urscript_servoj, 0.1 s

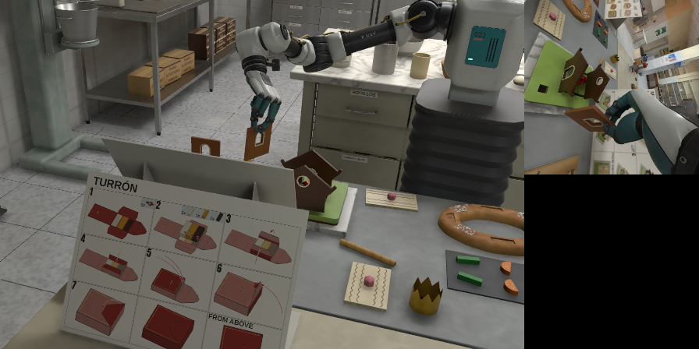R joints 24 63 87 89 -79 -75, 494 -506 210, 38 -16 -91, 39 92 0, 3, tips 15 36 124, 25 53 126, 7 55 125, -10 43 56, -22 42 51. Torso joints 429. Base. Camera 1674 -39 730, -83 -31 -46, -38 92 5
servoj([0.4242, 1.1014, 1.5248, 1.5566, -1.3726, -1.3047])
rq_move(247)
set_thumb([0.015, 0.036, 0.124])
set_index([0.025, 0.053, 0.126])
set_middle([0.007, 0.055, 0.125])
set_ring([-0.010, 0.043, 0.056])
set_little([-0.022, 0.042, 0.051])
set_torso([0.429])
set_base([0.000, 0.000, 0.0000])

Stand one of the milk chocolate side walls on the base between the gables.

servoj([0.5204, 1.0251, 1.5176, 1.5553, -1.5237, -1.3897])
rq_move(255)
set_thumb([0.017, 0.051, 0.119])
set_index([0.022, 0.045, 0.123])
set_middle([0.006, 0.048, 0.122])
set_ring([-0.010, 0.044, 0.056])
set_little([-0.021, 0.042, 0.051])
